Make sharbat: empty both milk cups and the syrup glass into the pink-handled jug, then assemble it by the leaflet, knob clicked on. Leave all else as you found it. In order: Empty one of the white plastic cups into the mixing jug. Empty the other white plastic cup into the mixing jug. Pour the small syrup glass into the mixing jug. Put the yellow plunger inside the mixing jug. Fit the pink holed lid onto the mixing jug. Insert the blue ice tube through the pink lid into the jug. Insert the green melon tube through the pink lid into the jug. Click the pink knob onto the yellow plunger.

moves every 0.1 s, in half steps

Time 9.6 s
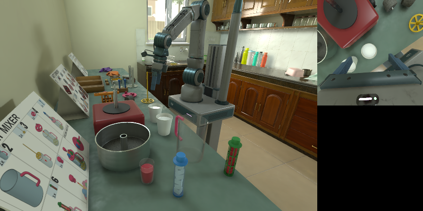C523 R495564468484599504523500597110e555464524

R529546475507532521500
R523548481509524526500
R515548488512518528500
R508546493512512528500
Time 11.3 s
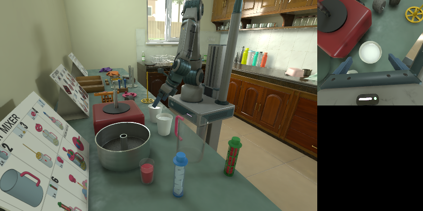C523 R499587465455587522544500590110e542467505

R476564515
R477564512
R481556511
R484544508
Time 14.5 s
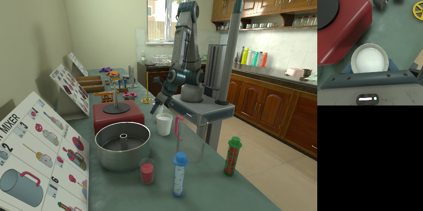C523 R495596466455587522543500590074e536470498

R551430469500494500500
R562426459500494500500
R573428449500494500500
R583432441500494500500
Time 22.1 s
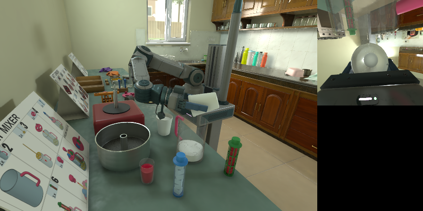C523 R542556389597513481520500598073e475525486

hold
R506502500503500509500
R512506498505500521500
R522512496508500540500
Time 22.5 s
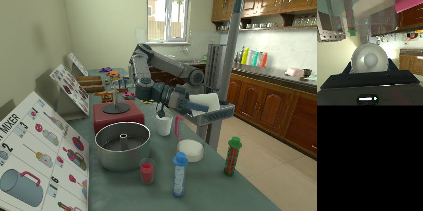C523 R543557389596520481519500598073e477521485

R526520495511500555500
R530524494513500567500
R528526495515500573500
R520522497516500575500e617404476
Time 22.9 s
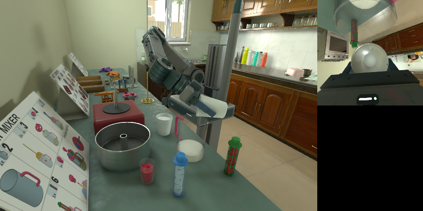C523 R549562388578561485519500598073e495500481

R515516499516500575500e619420477
R509506501515500573500
R509498507515500573500
R507490532514502571500
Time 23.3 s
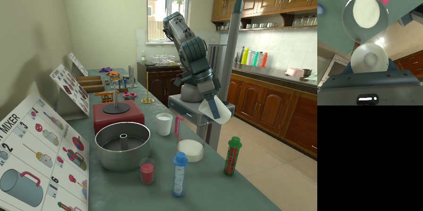C523 R552564389536593494519499598073e519486477

R503486558513504567500
R489490591512506559500
R476498614511506549500
R463508625511506538500
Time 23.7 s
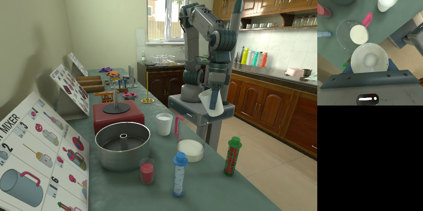C523 R550562405494600500522501597073e538474487

R453512627511508532500
R446520623510508528500
R438524619509508526500
R426530611510508524500
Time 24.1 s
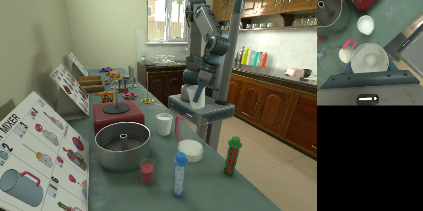C523 R539566430472596507527501596073e547467504

R419536601510508522500
R411542591509508520500
R406546582507508519500
R402552572505510515500
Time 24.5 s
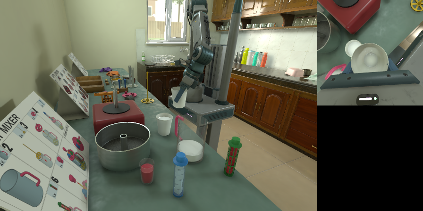C523 R523573447460591513532500595073e549466510

R403558568506510511500
R405564563505510507500
R410570559502510506500
R426578549501510504500e432520456
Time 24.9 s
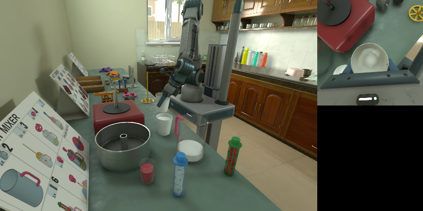C523 R500587463455587520540500592073e541467505

R446582538501508502500e427528449
R467572522500506500500
R484556510
R497534503
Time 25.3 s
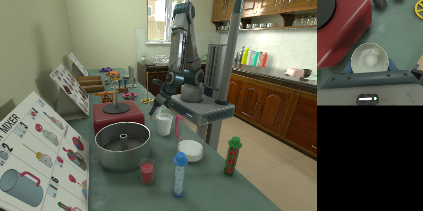C523 R492600468455587522544500590073e529473495

R499518503
R500506500
hold
hold
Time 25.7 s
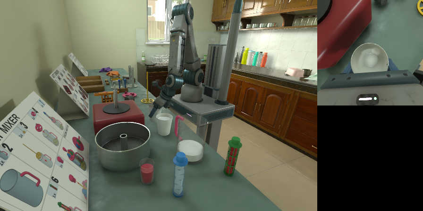C523 R492604468455587522544500590073e528474494

R500502500500500500537
hold
hold
hold
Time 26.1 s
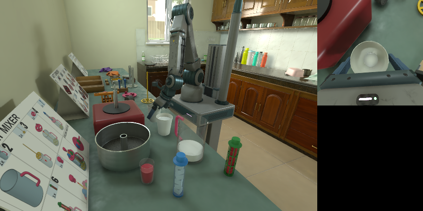C523 R492604468455587522544500590110e527474493

R504492499
R508482497
R514464493
R519444489499500496500
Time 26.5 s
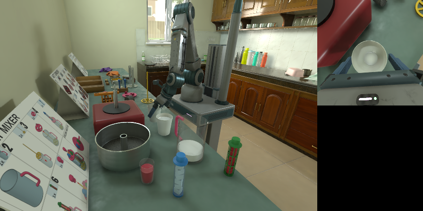C523 R494600467455587522544500590110e530472496

R526432483496502489500
R529426475491504480500
R529430462485506469500
R526436446477506459500
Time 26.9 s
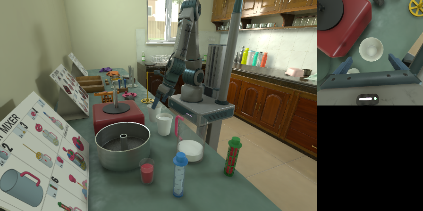C523 R499587463465592518545500589110e541467508

R517450428473504448500
R508464413469502443500
R502484408469498441500
R498504416470494445500
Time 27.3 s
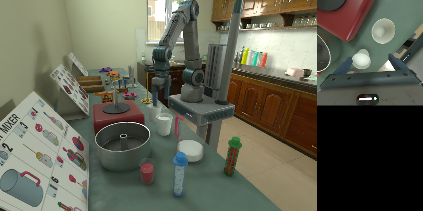C523 R502578448500600500548500588110e535468509

R498518433474494456500
R497522456483496470500
R501516478490498482500
R501510491495498491500
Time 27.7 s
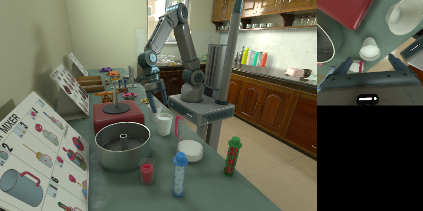C523 R502581435529595486544500590110e521473505

hold
hold
hold
R502510499
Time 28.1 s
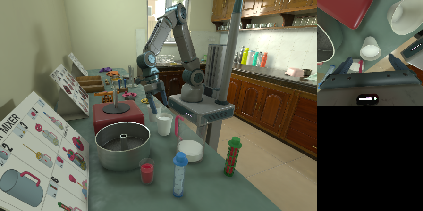C523 R502581435531594485544500590110e520473505

R506524498
R509544497
R513560493e466522482
R516568492e460526478
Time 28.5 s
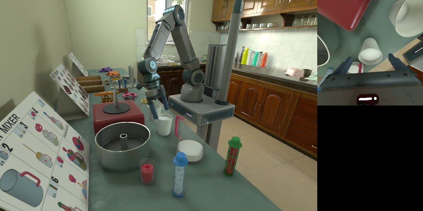C523 R504590434531594485543500590110e516476502

R516568492
R514558493
R511548494
R507530495
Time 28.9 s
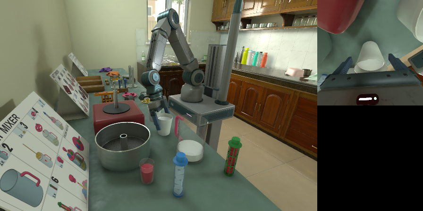C523 R507602433531594485544500590110e509481497

R504516499
R502506499
hold
hold
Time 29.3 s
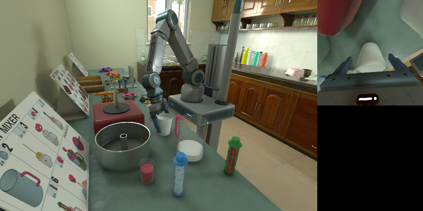C523 R508604432531594485544500590110e508482496

R501500502500500500494
hold
R500500500500500500494
hold
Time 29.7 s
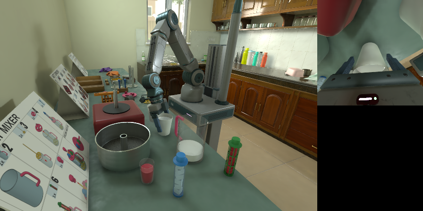C523 R508604432531594485544500590098e508482496

R500500500500500500494
hold
R500500500500500500494
hold
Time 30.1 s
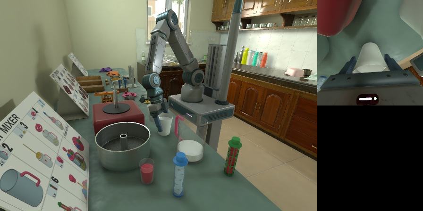C523 R508605432531594485544500590086e508482496

R500500500500500500494
hold
R500500500500500500494
hold
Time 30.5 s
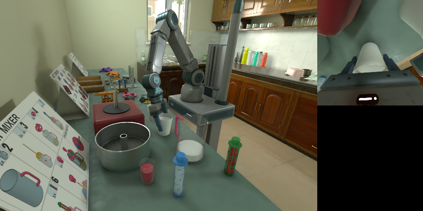C523 R508605432531594485544500590078e508482496

R500500500500500500494
hold
R500498500500500500494
hold
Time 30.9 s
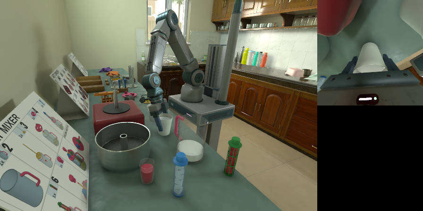C523 R508605432530594485544500590076e508482496

hold
hold
hold
hold
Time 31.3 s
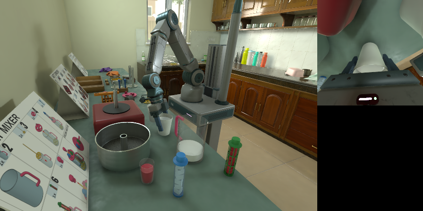C523 R508605432530594485544500590075e508482496

hold
R501490502
R501480502
R500466500
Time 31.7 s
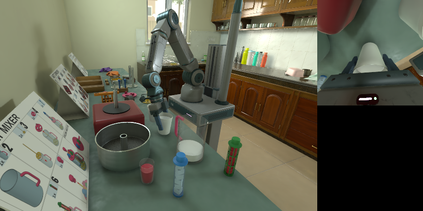C523 R508603432530594485544500590075e509481496

R499450496
R496430495500498500500
R495414491500494500500
R487402481500492500500
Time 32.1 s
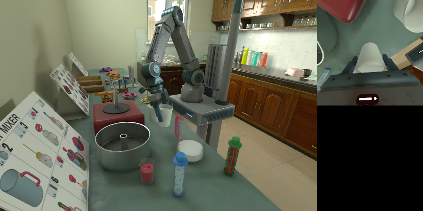C523 R507589431531594485542500591075e516476501

R481394471502490499500
R480400456503486503500
R484412442503484508500
R491434425503482509500
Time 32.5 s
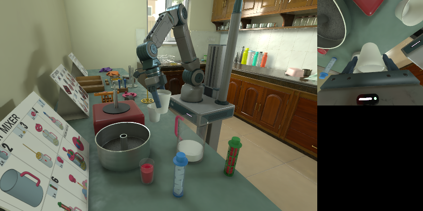C523 R504569423529595490533500594075e520474500

R498452416504482511500
R510472414503486516500
R520486419503488516500
R527496431503490514500
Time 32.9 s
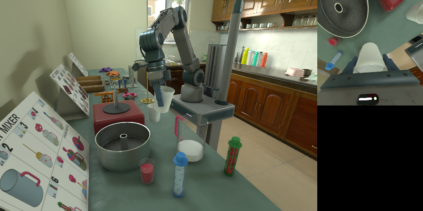C523 R505562405521598496522499597075e519479488

R526504442502494512500e502520457
R525504462499496509500
R521504476500498506500
R511500490
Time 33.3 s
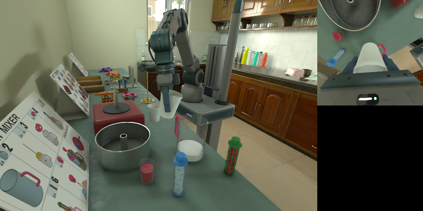C523 R510563397514599497519500598075e520482481

hold
hold
hold
hold
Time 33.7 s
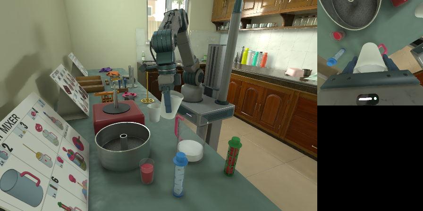C523 R511563396514599498519500598075e520483481

hold
hold
R500500500
hold
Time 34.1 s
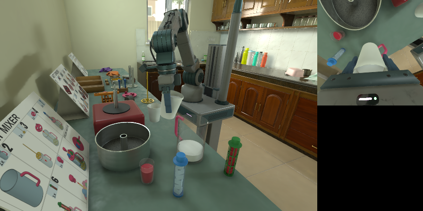C523 R511563396514599498519500598075e520483481

hold
hold
hold
hold
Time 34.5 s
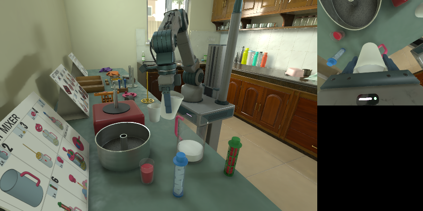C523 R511564396514599498519500598075e520483481

hold
hold
hold
R504496501500500506500
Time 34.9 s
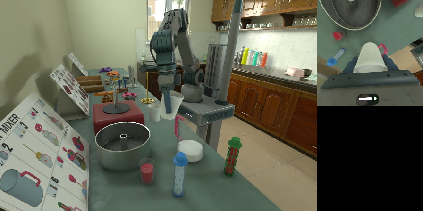C523 R511564396514599498519500598075e520483481

R508492499503500514500
R514492497504500524500
R514496497506500534500
R508502499508500540500
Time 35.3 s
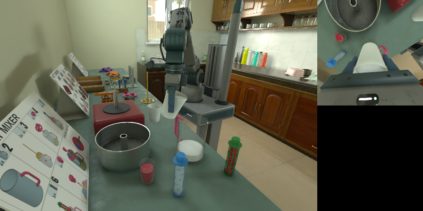C523 R513563395498600500519500598075e527481479

R502506499508500542500
R496506499508500542500
R494506502508500540500
R495506504509500537500
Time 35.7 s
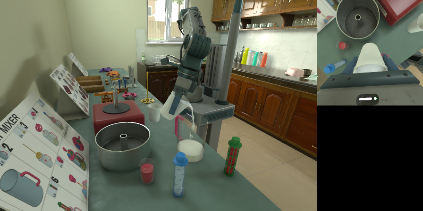C523 R513565395468595506519500598075e535481475

R494504502508500535500
R496502501508500535500
R498500501506500534500
R500496500506500534500
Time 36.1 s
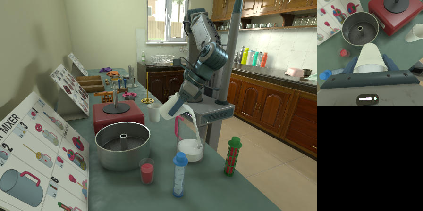C523 R512566395446583511519500598075e541482471

R502492499507500532500
R504492501507500532500
R504492501507500532500
R506490500507500533500
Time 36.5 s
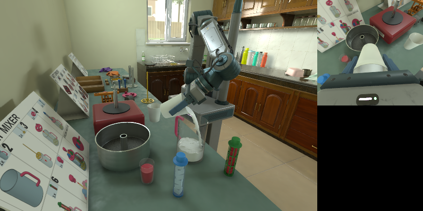C523 R512564395428568514519500598075e547485466

R506490500507500533500
R508488499507500532500
R510486499506500534500
R514484497506500536504
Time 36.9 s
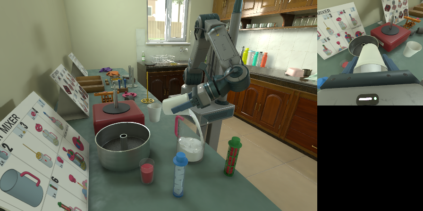C523 R514562395414548517519500598075e554489461

R516484497509500537500
R518482496508500540500
R520482497509502544500
R522482496509500544500
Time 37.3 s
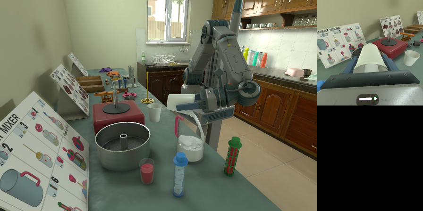C523 R517558394404521519519500598075e561495455

R522484496508500542500e548540473
R516488498507500532500e548532481
R512492498505500521500e538524487
R504494499502500512500
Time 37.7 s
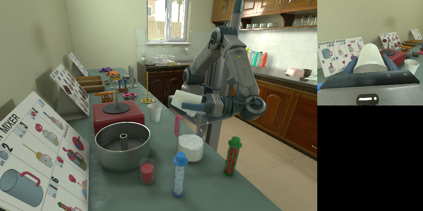C523 R521555394402497519519500598075e570502451

R500498500
hold
hold
hold
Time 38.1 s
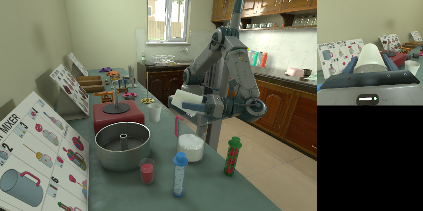C523 R521555393402494519519500598075e571503450

hold
hold
hold
hold
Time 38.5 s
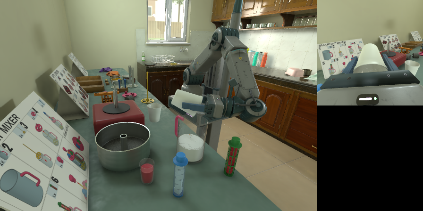C523 R521555394402495519519500598075e571503450

hold
hold
R494502502499500490500
R489506504496500478500
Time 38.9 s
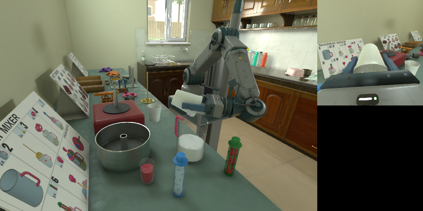C523 R521556394402497519519500598075e570502451

R479514505492500460500
R471520508489500445500
R468524507486500435500
R471524508484500431500
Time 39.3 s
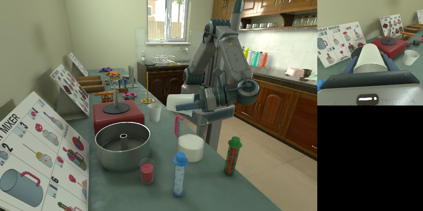C523 R516559395407533518519500598075e561492458

R477524506486500429500
R482520504485500427500
R486512503485500427500
R486502507486500429500
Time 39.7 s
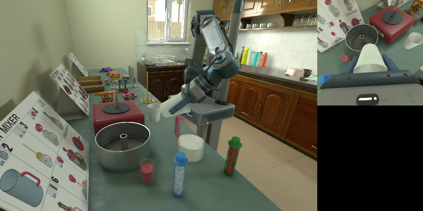C523 R512564396436576513519500598075e548483469

R476492521486502429500
R467484539484504429500
R462486566482510430500
R465496588483514434500
